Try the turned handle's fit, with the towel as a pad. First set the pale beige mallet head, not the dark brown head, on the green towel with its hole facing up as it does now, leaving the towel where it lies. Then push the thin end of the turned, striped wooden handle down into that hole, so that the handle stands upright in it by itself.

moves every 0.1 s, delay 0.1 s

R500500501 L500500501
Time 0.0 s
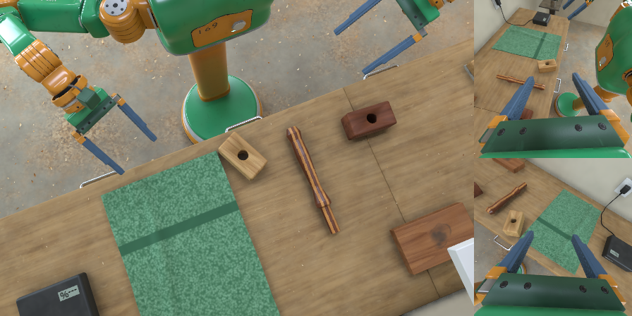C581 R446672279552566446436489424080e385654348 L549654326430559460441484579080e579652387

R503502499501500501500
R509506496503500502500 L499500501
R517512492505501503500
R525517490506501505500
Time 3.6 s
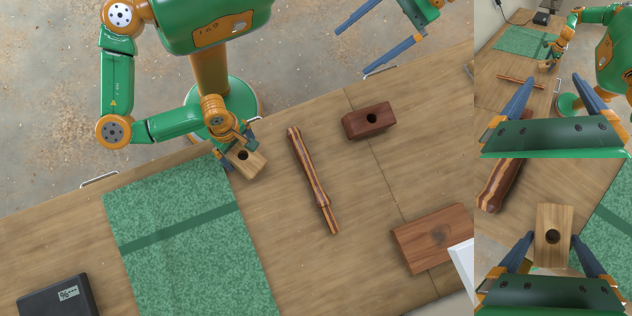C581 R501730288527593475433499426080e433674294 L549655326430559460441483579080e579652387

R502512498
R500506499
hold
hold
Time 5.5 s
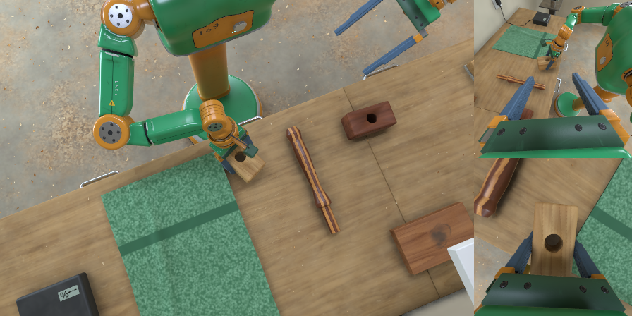C581 R499727285527593475431500428066e432674294 L549655326430559460441483579080e579652387

R467480473500512500500
R461489469500515500500
R460496467499516500500
R462503469499515501500
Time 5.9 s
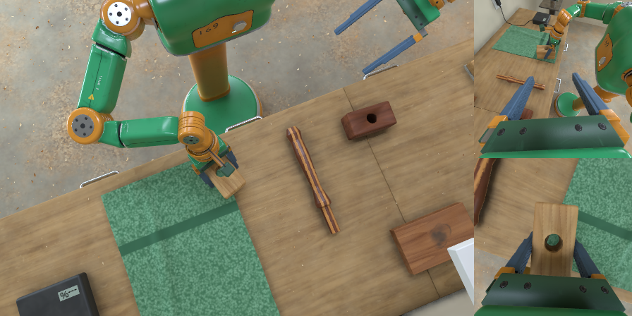C581 R486720273523593471420501441066e422668295 L549654326430559460441483579080e579652388

R466508472499513501500
R474515479499509500500e489500506
R482522487499506500500e494503504
R489522493
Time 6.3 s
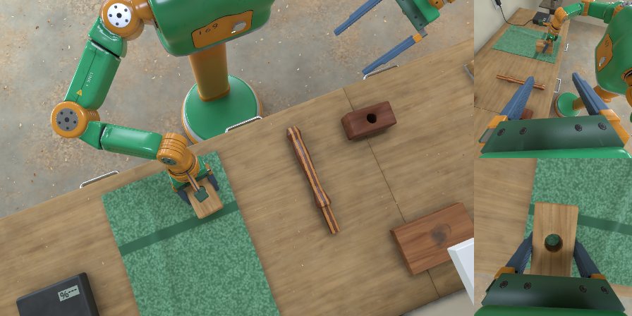C581 R474726262517593467411500454066e415668298 L549654326430559460441483579080e579652388

R494517497
R497511500
R498507501
R499503501
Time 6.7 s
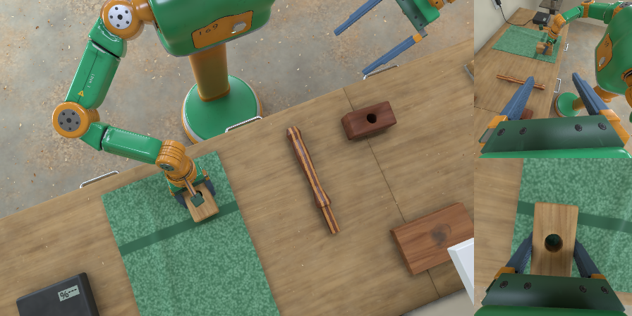C581 R472733260517593467410500455066e414670299 L549654326430559460441483579080e579652387

hold
hold
hold
R500501501500500500514 L498505495500497499497
L497510489501494499490
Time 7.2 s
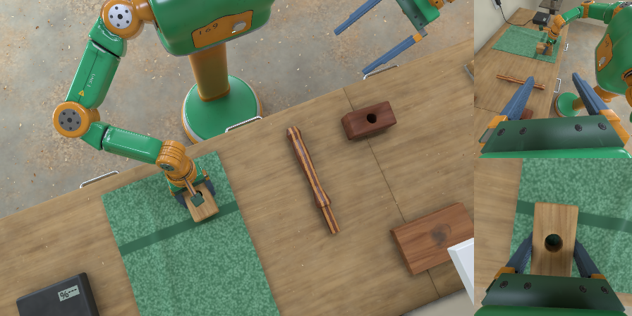C581 R472733260517593467410500455066e414671299 L549654326430559460441483579080e579652387

L496517481502491498500
L496522474502487497495
L498525468503484497500
R498499501 L500528463503483497497
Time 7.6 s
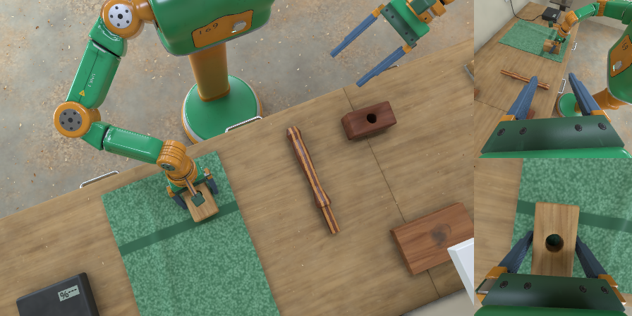C581 R472733260516593467410500455080e414671299 L548661318437562454431483571065e579653388

R498492502 L502528460503482496500
R498484504 L505527460503482496500
R497475507 L507527459503481496500
R495468509 L509526459502481496500
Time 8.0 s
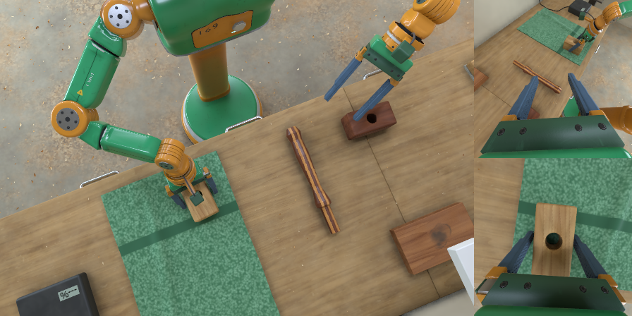C581 R472730261517593466411500455080e413669299 L549673302452568444416483551062e580655381

R491460509 L507526463502481496500
R484457508500500500500 L504528468502481496500
R469464504499500500500 L501530473503481495500
R456476499499499499500 L498530478503481495500
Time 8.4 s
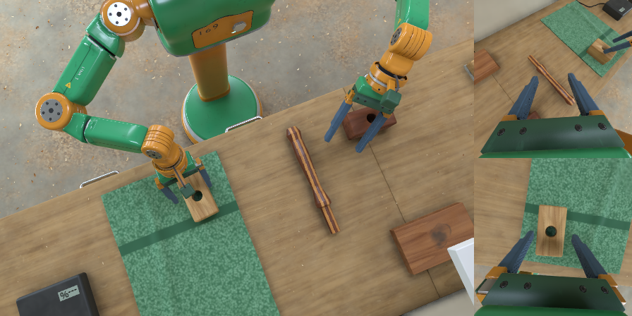C581 R468714264517592466411500455080e409663301 L552685285471573438405485527062e579658370

R449485494498498499500 L495530483502482495500
R446490492498498499500 L493531488502482496500e493508480
R448492492498499499500 L493531493503482496500e491507478
R451492492497499499500 L493530497503482496500
